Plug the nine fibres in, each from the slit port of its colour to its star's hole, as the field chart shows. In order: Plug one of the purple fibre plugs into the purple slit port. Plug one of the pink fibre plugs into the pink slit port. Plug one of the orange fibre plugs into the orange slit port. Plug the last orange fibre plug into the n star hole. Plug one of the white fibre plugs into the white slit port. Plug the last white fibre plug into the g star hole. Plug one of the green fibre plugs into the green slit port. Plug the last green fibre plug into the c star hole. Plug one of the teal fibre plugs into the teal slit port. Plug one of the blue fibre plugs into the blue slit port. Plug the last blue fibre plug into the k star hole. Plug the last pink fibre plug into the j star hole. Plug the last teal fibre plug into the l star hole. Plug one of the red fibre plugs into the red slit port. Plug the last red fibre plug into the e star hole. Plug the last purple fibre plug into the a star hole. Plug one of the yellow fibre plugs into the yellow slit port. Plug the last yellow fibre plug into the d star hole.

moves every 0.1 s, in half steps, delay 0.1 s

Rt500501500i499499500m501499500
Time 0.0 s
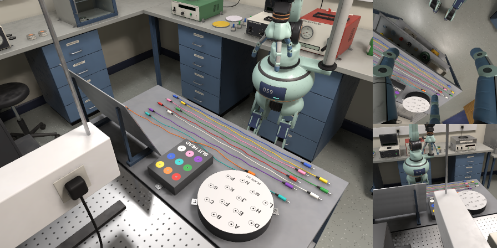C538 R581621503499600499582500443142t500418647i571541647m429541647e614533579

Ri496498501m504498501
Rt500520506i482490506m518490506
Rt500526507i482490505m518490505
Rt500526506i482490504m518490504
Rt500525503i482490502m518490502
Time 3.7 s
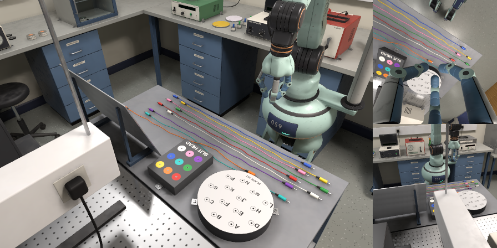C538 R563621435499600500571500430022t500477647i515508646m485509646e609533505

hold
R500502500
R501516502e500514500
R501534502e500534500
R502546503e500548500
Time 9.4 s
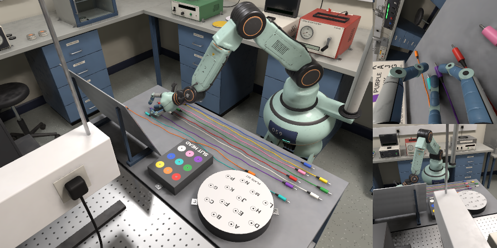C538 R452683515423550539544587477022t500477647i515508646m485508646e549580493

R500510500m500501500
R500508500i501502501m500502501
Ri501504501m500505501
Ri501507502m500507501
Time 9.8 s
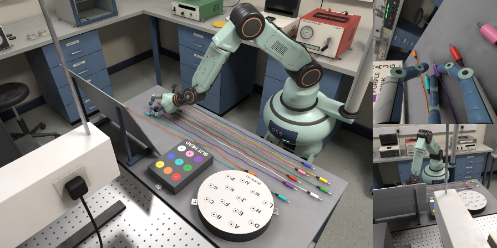C538 R453684515423550539544587477020t500477647i515506646m485506646e549581493

Ri502509502m500509501
Ri491501501m509501500
Ri483494491m517494491
Ri484494491m516494491
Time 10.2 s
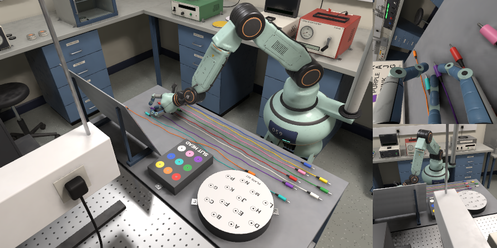C538 R453684515423550539544587477016t500477647i512505647m488505646e549581493

Ri487498492m512498492
Ri489502494m511501495
Rm510502496
Ri489502495
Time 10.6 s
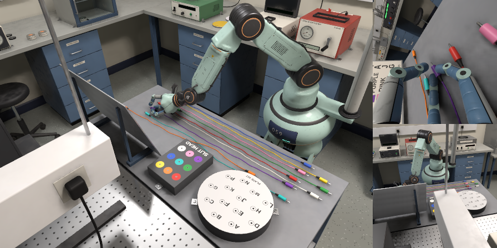C538 R452685515423550539544587477015t500477647i512503645m489503644e549581493

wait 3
Ri484494490m516494490
hold
Ri484495490
Ri484498492m514497492
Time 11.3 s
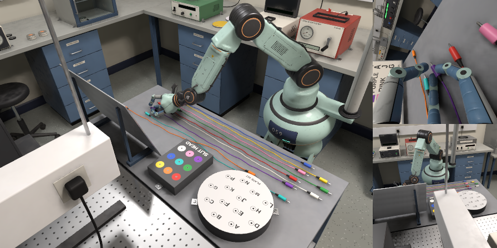C538 R452685515423550539545587477014t500477647i512500643m490501643e549581493

Ri484500493m514498493
hold
hold
hold
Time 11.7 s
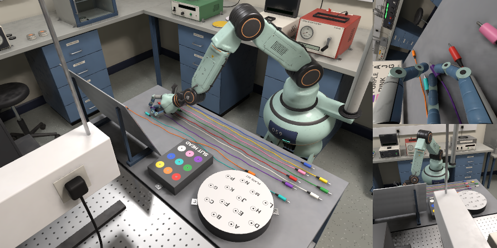C538 R452685515423550539545587477014t500477647i512501644m490501643e549581493

hold
R505484496
R511466495
R518448487492504496500
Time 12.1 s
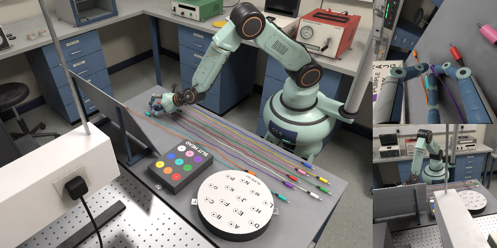C538 R453681514423550539544587477014t500477647i512501644m490501643e551579493

R526436478483510490500
R533434461475514486500
R539438445469518481500
R540446432465520479500
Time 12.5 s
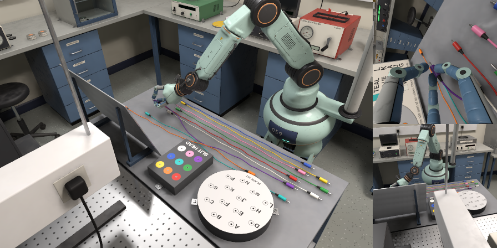C538 R461668507432563536549577459014t500477647i512501644m490501643e564567493

R541458426464520477500
R541466424461520477500
R542470418458522476500
R542472415457522474500
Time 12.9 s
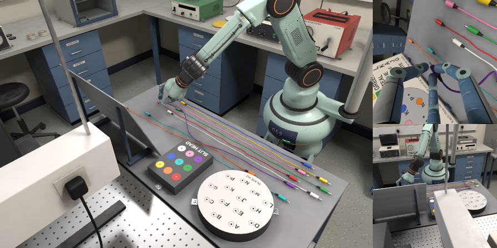C538 R470661490448582525551553432014t500477647i512500644m490501643e573561492

R544472414455524471500
R543474417455524471500
R544474414453524472500
R543476417456522473500
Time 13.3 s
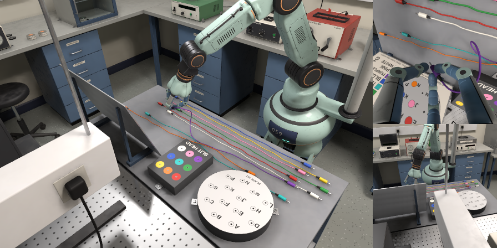C538 R480655472467594503544518412014t500477647i512500644m490501643e576560492

R543474417455522471500
R545476416453524472500
R546476417454524474500
R547478412453524472500
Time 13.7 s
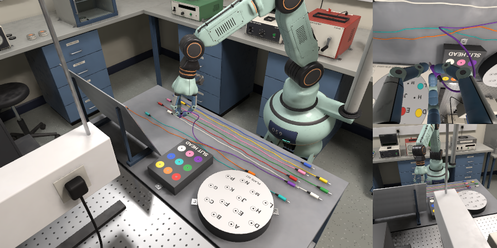C538 R490650453483595475528481406014t500477647i512500644m490501643e578559492

R548486409456524473500
R546500407456522473500
R540524412458520476500
R526544427466518480500
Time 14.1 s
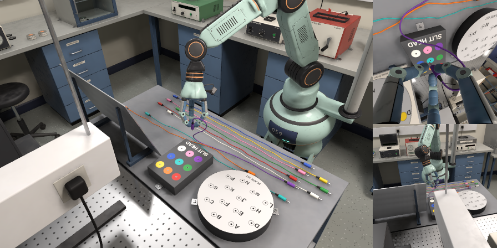C538 R500650432494586449506449414014t500477647i512500644m490501643e578559491

R513554449478512486500
R505554469488506494500
R503544483495502496500
R502532489
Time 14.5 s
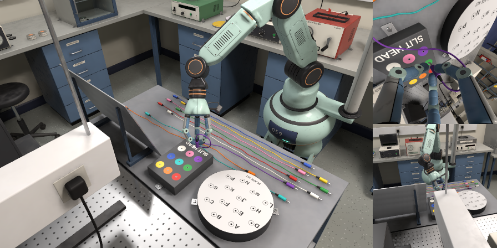C538 R502660424496580440498440420014t500477647i512500644m490501643e572563487

hold
R499504498
hold
hold
R505516504497500507500
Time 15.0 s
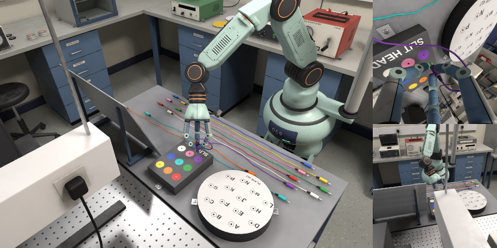C538 R502662423496580440498440420014t500477647i512500644m490501643e571564487

R507532507495500514500
R506530508
R504518505501500504500
R501512502
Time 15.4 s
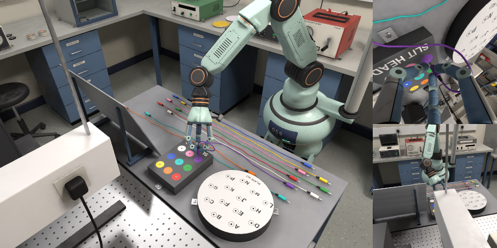C538 R503667424491578438502438422014t500477647i512500644m490501643e571564487

R499508498
R498506497
R498506497
R498506497
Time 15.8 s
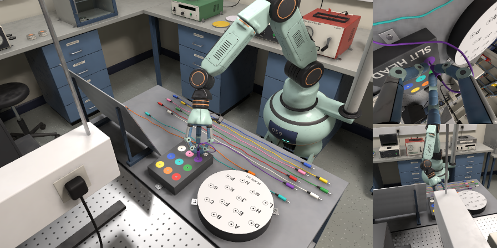C538 R502669424491578438502438421014t500477647i512500644m490501643e570565486

R498506497
R499506498
R501508502
R502512503
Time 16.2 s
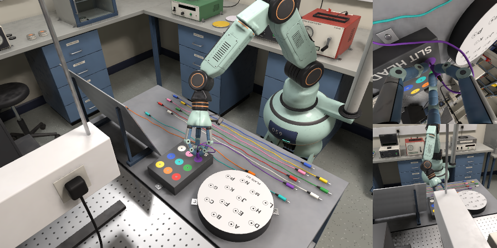C538 R502670424491578438502438421014t500477647i512501644m490501643e570565486

R501512502
R500510500
R500506500t500498501
Rt500496502
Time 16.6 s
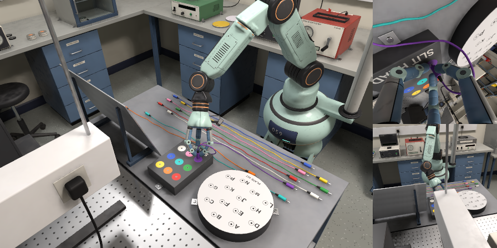C538 R502671424491578438502438421012t500479646i511501644m490501643e569565486

Rt500495502
Rt500493502i502503499m497503499
Rt500492502i507504499m493504499
Rt500491502i507504499m493504499
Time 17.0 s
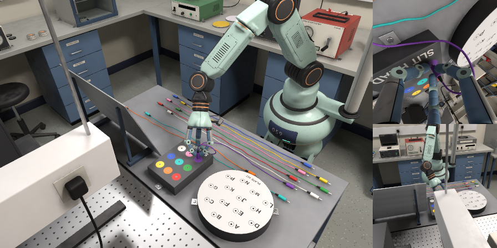C538 R502671424491578438502438421015t500480646i514503643m487503642e569565486

Rt500489503i507504499m493504499
Rt500488503i508504499m492505499
Rt500487503i507504500m494504500
Rt500487504i504502501m496502501
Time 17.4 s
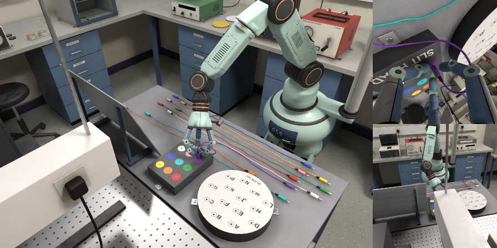C538 R502671424491578438502438421029t500478645i522508642m479508641e569565486

hold
Rt500487505
Rt500488505
Rt500488506
Rt500488505
hold
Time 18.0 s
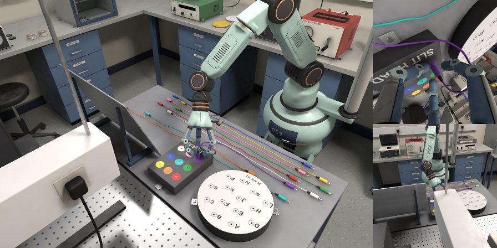C538 R502671424491578438502438421031t500479647i524509643m477509642e569565486

R500508497503500498500t500499499i499505503m499505504
R501504492521500492500
R501500487541500488500i499504503
R499494486551502488500i498500501m502500501
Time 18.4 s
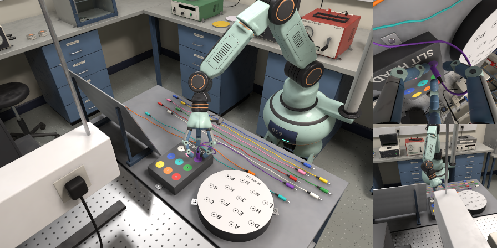C538 R503671423495587451499451413034t500479646i523513646m476513646e570566483

R497492490550502491500i497498501m503499501
R496494495534502495500i497498500
Rt500501500i499499500m501500500
Rt500506499i495497498m505497498
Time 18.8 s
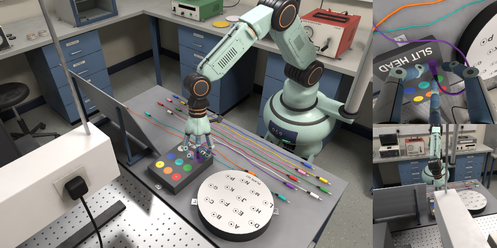C538 R502670423499596474496474404031t500478646i521512647m479512647e569569478

Rt500499500i499500500m502499500
hold
Rt500503501i497499501m502498501
R498500501t500504500m504498500
R498498501t500505500i496497500m504497500
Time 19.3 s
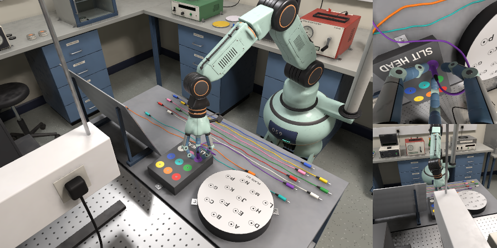C538 R502670423499596474496474404025t500481647i518511647m481511647e569569478

Rt500505500i495497500m505497500
Rt500505500m504498500
Rt500505500i495497500m505498500
Rt500505500i495497500m505497500
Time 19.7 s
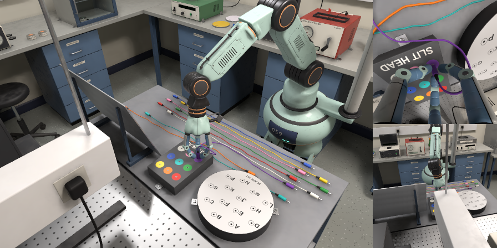C538 R502670423499596474496474404014t500487647i513508647m487508647e569569478

Rt500501500i495497500m505497500
Rt500502499i498499499m501499499
Rt500513494i485491491m515491491
R500502500t500523487i473485480m526485480
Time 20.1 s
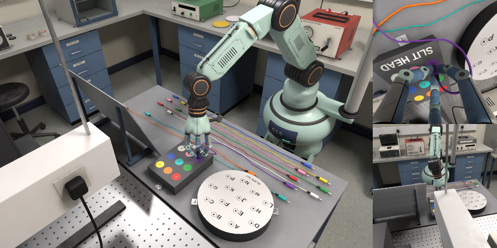C538 R502670423499596474496474404009t500488647i511506648m489506647e569569478

R500508500t500528481i466481470m533481471
R500512500i467481471
R500518500m532482472
R499520498
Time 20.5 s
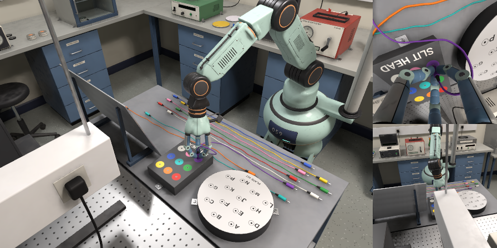C538 R502671423499596473496473404005t500492645i510506647m490506646e568569478

R499522498502500499500t500525484m532481473
R499524498
hold
hold
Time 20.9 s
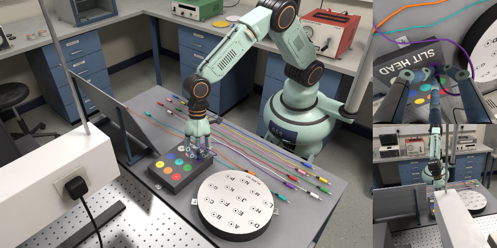C538 R502672423499596474496474404005t500492645i510506646m490506646e568570478

R500512497
R500508497
hold
hold
Rt500495497i500500497m500500497
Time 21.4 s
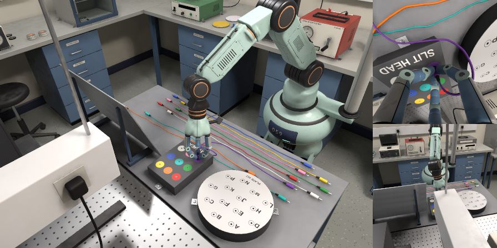C538 R502672423499597474496474404005t500491646i510506646m490506646e568570478

Rt500491498i507504500m493504500
R499508498t500491497i507504499m493504499
Rt500490498i508506500m492505500
Rt500491502i503502501m497502501
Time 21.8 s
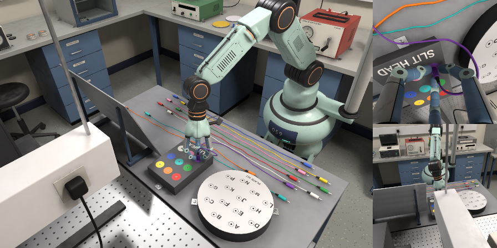C538 R502673423499597474496474403021t500482642i516510645m484509645e568570478

Rt500495503i500500501m500500501
Rt500498504i498498501m503498501
Rt500498506
Rt500500505i498499500
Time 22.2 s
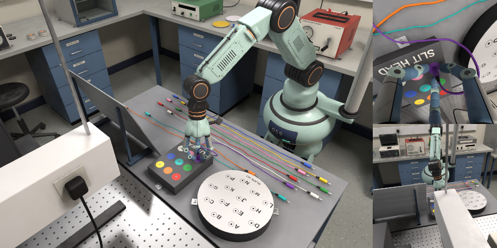C538 R502673423499597474496474403022t500480645i516509646m484509646e568570478

Rt500498505
Rt500495503
Rt500492501
R499506496t500489499
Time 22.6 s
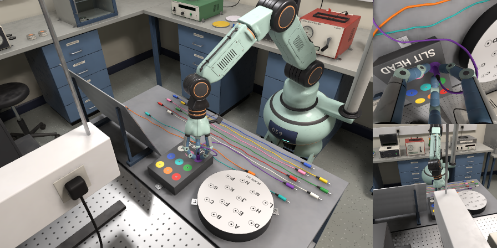C538 R502672423499597475496475403020t500480648i515509646m485509646e568570478

R500486497t500491497
R501460504t500491496
R497428517504498502500t500499498
R495414534511494505500t500504501
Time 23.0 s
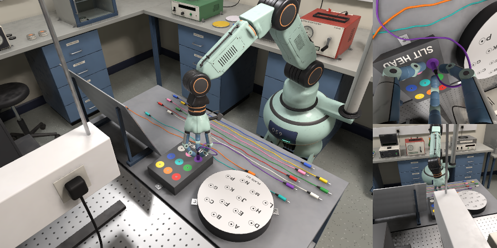C538 R502664425498597475497475403026t500471644i515509646m485508646e571567480

R490430564521486509500t500505502
R483454596534480513500t500505502
R479482611541476515500
R480502616545476517500
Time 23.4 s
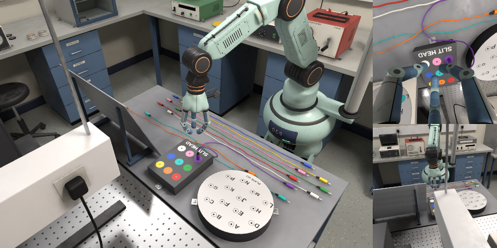C538 R499653444491600496511497401022t500477646i515509646m485508646e576562485

R480514616546474519500
R479520614546474519500
R480522613548474519500
R480526613548472519500
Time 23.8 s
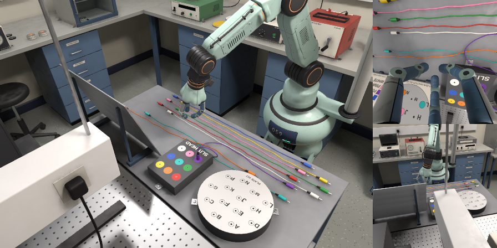C538 R494657469476594525527532409022t500477647i515509646m485508646e579560487

R482530609547472520500
R484534611547474520500
R482536614548474519500
R479538614546474519500
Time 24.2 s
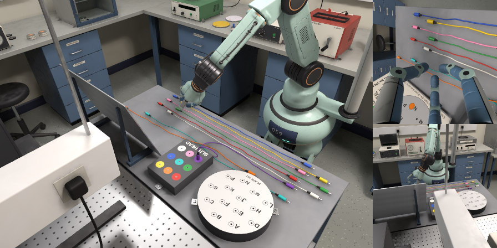C538 R489663494457577548536563432022t500477647i515509646m485508646e578560489

R478544612545474517500
R478548602539476516500
R477548581531482512500
R477548561524486510500
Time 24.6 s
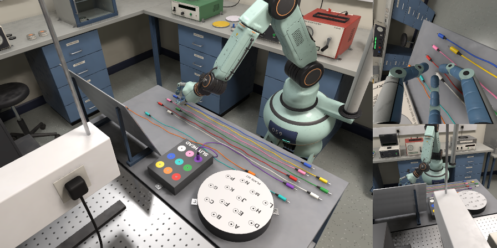C538 R483671516441556558537583459022t500477647i515509646m485508646e568565490

R479542540515492507500
R482534523505496504500
R490520510
R498510504
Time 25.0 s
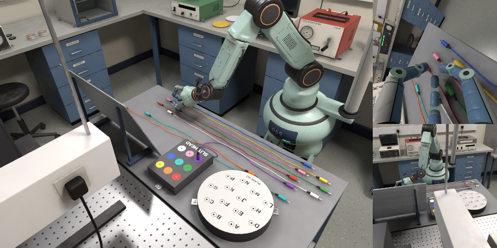C538 R479678522437550559536586465022t500477647i515509646m485508646e560571490

hold
hold
R489500515
R478500531
